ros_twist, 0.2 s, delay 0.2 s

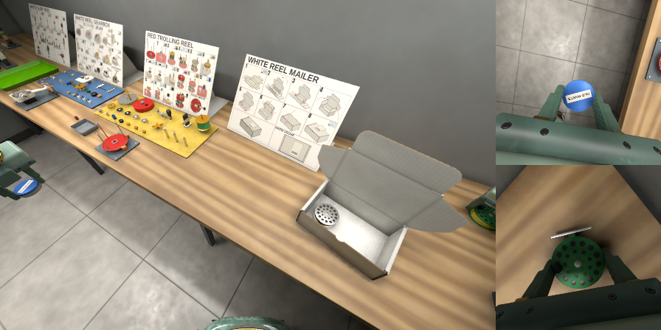R 413 -715 16, 13 -22 -97, -86 -51 0, 75. L 429 560 150, 14 22 -97, 86 -51 1, 47. Base. Head 0 50. Camera 153 0 565, 64 0 -77, 0 -100 0

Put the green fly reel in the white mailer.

right_twist: {linear: {x: 0.004, y: 0.030, z: 0.273}, angular: {x: -0.01, y: 0.01, z: 0.18}}
right_gripper: {position: 0.065}
left_twist: {linear: {x: 0.018, y: -0.106, z: 0.000}, angular: {x: 0.00, y: 0.01, z: -0.93}}
left_gripper: {position: 0.037}
cmd_vel: {linear: {x: 0.000, y: 0.000}, angular: {z: 0.00}}
head: {pan: 0.00, tilt: 0.00}
